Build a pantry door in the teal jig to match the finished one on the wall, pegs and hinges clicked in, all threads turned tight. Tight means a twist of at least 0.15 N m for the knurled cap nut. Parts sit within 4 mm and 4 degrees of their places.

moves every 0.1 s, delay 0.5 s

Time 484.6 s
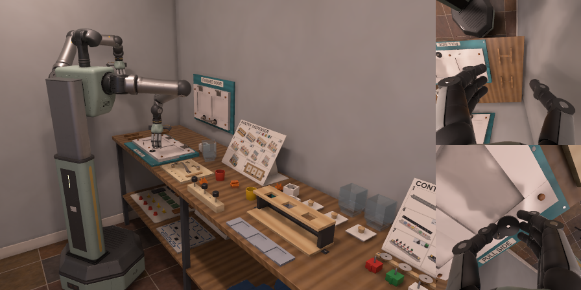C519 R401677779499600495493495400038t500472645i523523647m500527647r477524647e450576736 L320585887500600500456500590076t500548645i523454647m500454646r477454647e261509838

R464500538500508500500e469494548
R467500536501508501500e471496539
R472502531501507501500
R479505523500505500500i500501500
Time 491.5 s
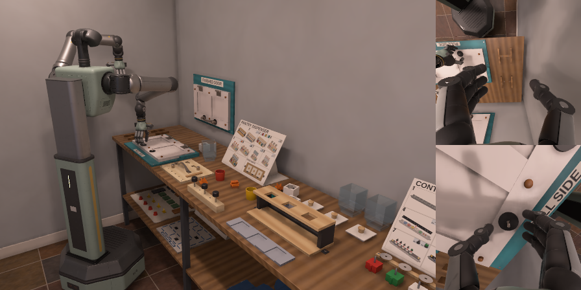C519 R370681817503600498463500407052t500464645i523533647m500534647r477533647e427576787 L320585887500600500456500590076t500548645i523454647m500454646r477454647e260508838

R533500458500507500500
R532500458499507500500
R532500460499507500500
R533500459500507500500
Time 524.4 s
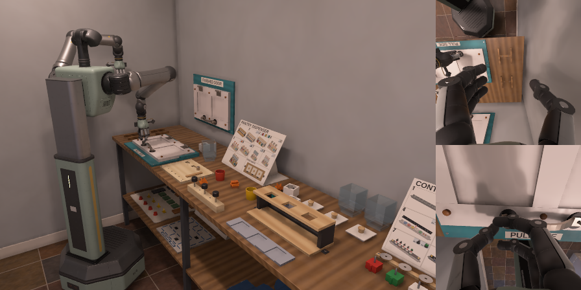C519 R370680817500600500572500430033t500474645i523487626m500525647r477487626e423563791 L320585887500600500456500590076t500548645i523454647m500454646r477454647e260509838

R500500499500449500500
R500503499500461500500
R499506500500476500500
R500505499500488500500
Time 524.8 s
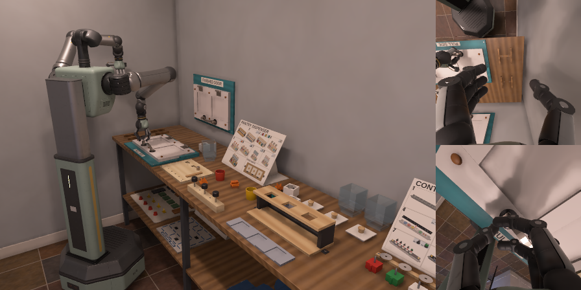C519 R370680817500600501599500513033t500474645i523487626m500525647r477487626e422561791 L320585887500600500456500590076t500548645i523454647m500454646r477454647e260509838

hold
hold
hold
Rt500510500m500491500
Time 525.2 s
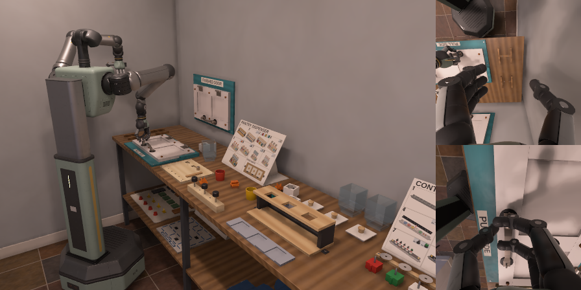C519 R370680817500600500574500568033t500474645i523487626m500525647r477487626e421559793 L320585887500600500456500590076t500548645i523454647m500454646r477454647e260509838

hold
Rm500491500
hold
Rt500504500m500495499
Rt500505499m500492498
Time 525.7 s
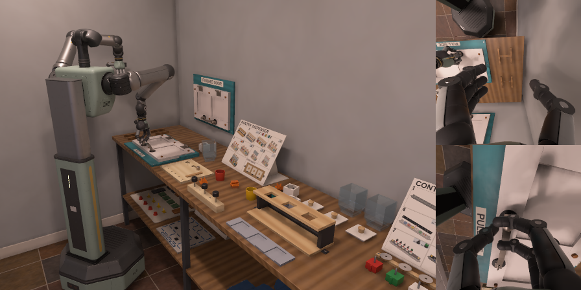C519 R370682817500600500566500575033t500474645i523487626m500524647r477487626e420560793 L320585887500600500456500590076t500548645i523454647m500454646r477454647e260509838

Rt500507499m500490497
Rt500509498m500488497
Rt500510497m500487496
Rt500511496m500486495
hold
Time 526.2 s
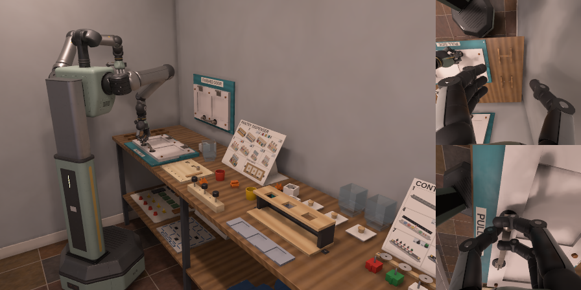C519 R370682817500600500566500575017t500482646i523487626m500517647r477487626e420560793 L320585887500600500456500590076t500548645i523454647m500454646r477454647e260509838

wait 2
R499500499500509500500
R499500499500521500500
R500500500500535500500
R500500500500547500500
R500500500500552500500
R500500500500553500500e504510497
R500500500500552500500
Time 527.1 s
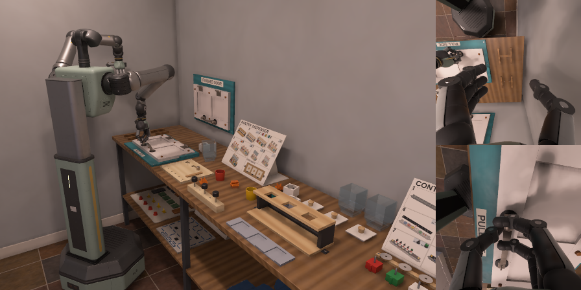C519 R370682817500600500573500568016t500483646i523487626m500517648r477487626e420560793 L320585887500600500456500590076t500548645i523454647m500454646r477454647e260509838

R500500500500552500500
R501500499500553500500
R501500499500554499500
R501500499500554499500
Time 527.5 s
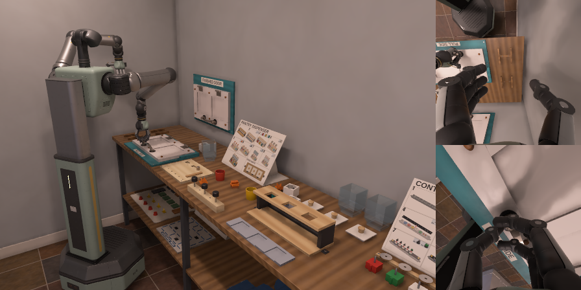C519 R370682817500600500600500496016t500483646i523487626m500516647r477487626e424565791 L320585887500600500456500590076t500548645i523454647m500454646r477454647e260509838

R501500499500553500500t500501499m500497498e504509496
R501500499500552500500t500502498m500495498
R501500499499553500500t500502497m500494497
R500499499499553500500t500504497m500491496
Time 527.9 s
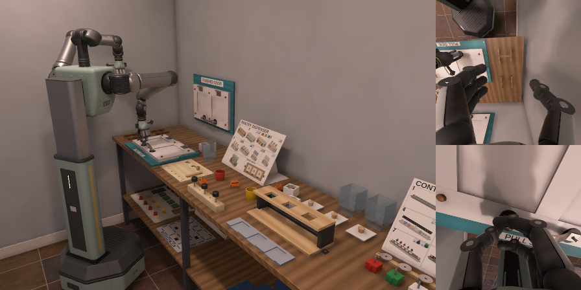C519 R370682817500600501574501433016t500483646i523487626m500516647r477487626e426569789 L320585887500600500456500590076t500548645i523454647m500454646r477454647e260508838

R499499499500553500500t500506497m500490496
R499499499500552500500t500507498m500488496e502506497
R499499499500552500500
R500499500500552500500
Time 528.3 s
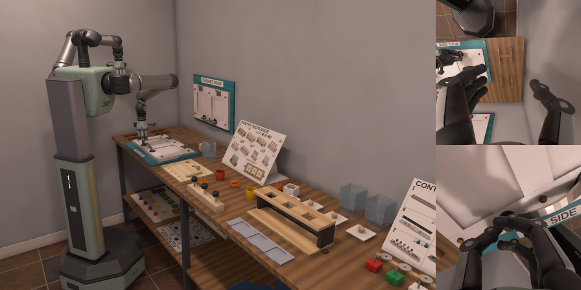C519 R370682817500600500505500400017t500482645i523487626m500517647r477487626e427574787 L320585887500600500456500590076t500548645i523454647m500454646r477454647e260509838

R500499500500553500500e501502499
R500499500500554500500t500502501m500497500e499496502
R499499500500552500500t500503501m500495500
R499499500500553500500t500505501m500493499e501502499
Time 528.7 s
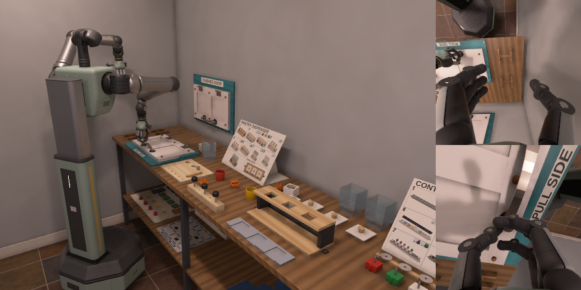C519 R370682817500600500425500434016t500482644i523487626m500516647r477487626e428579785 L320585887500600500456500590076t500548645i523454647m500454646r477454647e260508838

R500500499500554500500t500506500m500491498e499497502
R500499499500553500500t500508499m500489496
R499499499500553500500t500509497e500505499
R499500499499552500500e499501501
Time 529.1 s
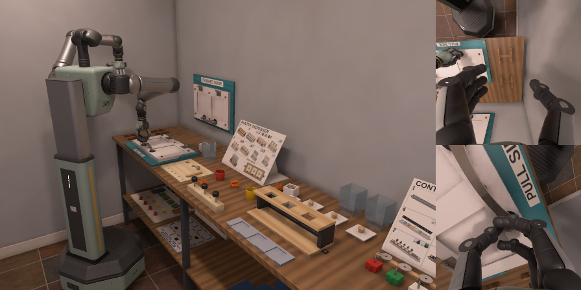C519 R370682817500600500400500497017t500482645i523487626m500517647r477487626e428579785 L320585887500600500456500590076t500548645i523454647m500454646r477454647e260509838

R499500499500553500500e499497502
R499500499500554500500t500501498m500497498
R499499500500550500500t500502496m500496497e501506498
R500499500500540500500t500502495
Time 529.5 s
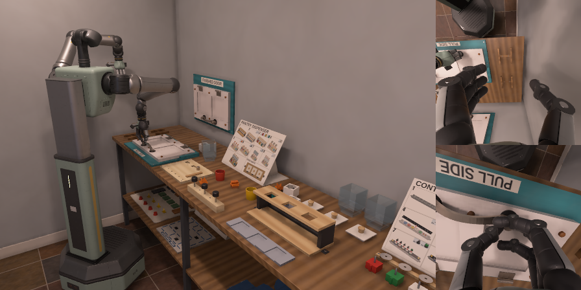C519 R370682817500600501435500576016t500483647i523487626m500517648r477487626e429580785 L320585887500600500456500590076t500548645i523454647m500454646r477454647e260509838

R500499499500528500500t500503495m500493497
R499499499500515500500t500507495m500492497
Rt500509496m500491497
hold
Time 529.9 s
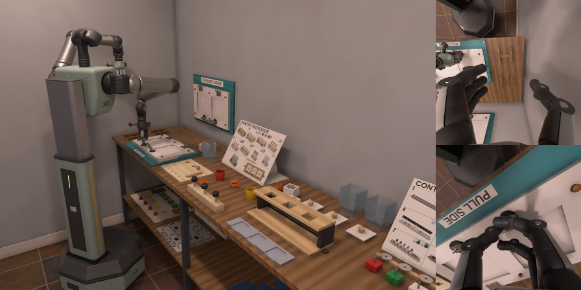C519 R370682817500600500498500600017t500482646i523487626m500517648r477487626e428580785 L320585887500600500456500590076t500548645i523454647m500454646r477454647e260509838

R500499499
Rt500494500m500509500
Rt500489500m500507499
Rt500486500m500506498
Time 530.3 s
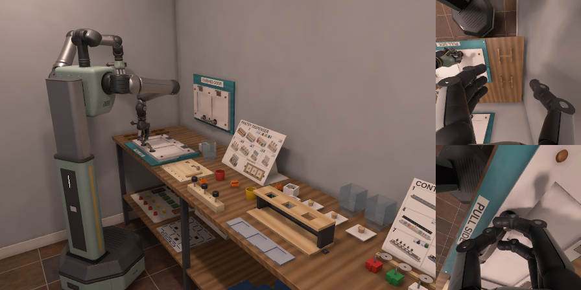C519 R370682817500600500533500594016t500482642i523487626m500516646r477487626e429582784 L320585887500600500456500590076t500548645i523454647m500454646r477454647e260509838

Rt500490501m500507500
Rt500498501m500503501
Rt500502502
hold
Rm500499500
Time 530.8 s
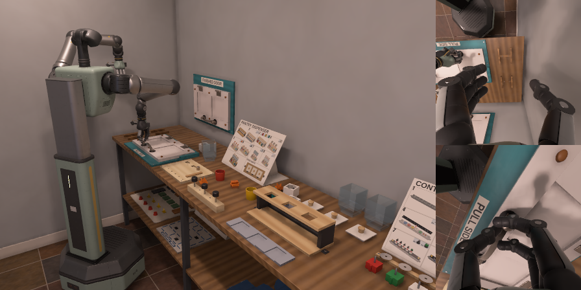C519 R370682817500600500533500594029t500475642i523487626m500522645r477487626e429582784 L320585887500600500456500590076t500548645i523454647m500454646r477454647e260509838

hold
hold
R500495499500492500500
R500492499500482500500
R499493499500468500500e501489502
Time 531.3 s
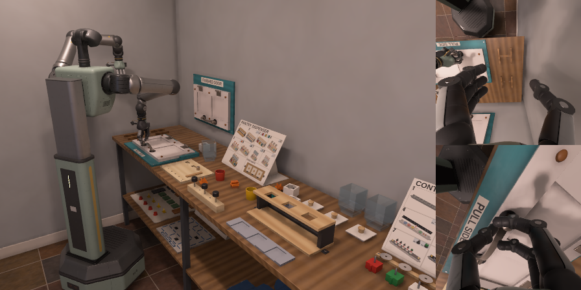C519 R370682817500600500533500594034t500474644i523487626m500525646r477487626e429582784 L320585887500600500456500590076t500548645i523454647m500454646r477454647e260509838

R499497499500454500500e500489503
R499499499501447500500
R499500499500447500500e498490504
R500499499500447500500
R499499499500446500500
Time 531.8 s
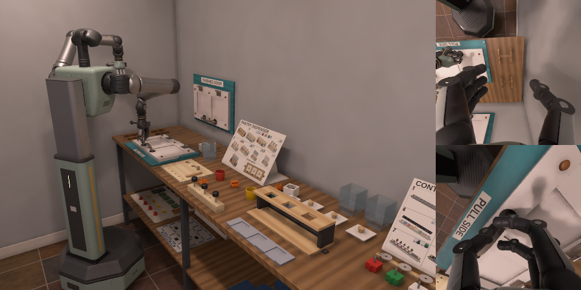C519 R370680817500600500507500600033t500474644i523487626m500525646r477487626e429580784 L320585887500600500456500590076t500548645i523454647m500454646r477454647e260509838

R500500499500447500500
R500499499501447500500e497488504
R500499499501447500500
R499499499500446500500
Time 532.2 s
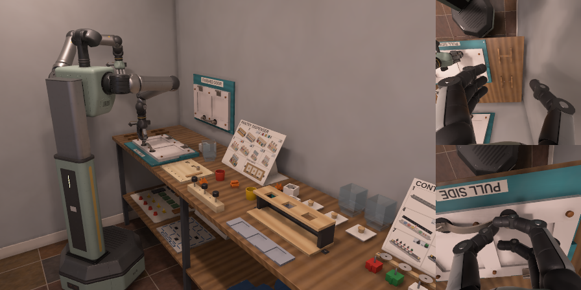C519 R370679817500600500441500581033t500474644i523487626m500525646r477487626e428577786 L320585887500600500456500590076t500548645i523454647m500454646r477454647e260509838

R499499499500447500500
R499500499500447500500e494489506
R500499499500447500500
R500499499501446500500
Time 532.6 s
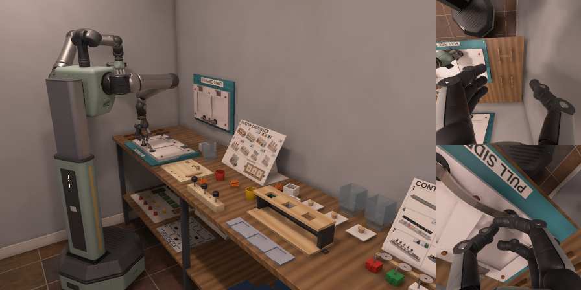C519 R370679817500600501401500513033t500474644i523487626m500525646r477487626e427573787 L320585887500600500456500590076t500548645i523454647m500454646r477454647e260509838

R499499499501446500500e494490505
R500499499500447500500
R500500499500447500500
R500500498501447500500e498500501
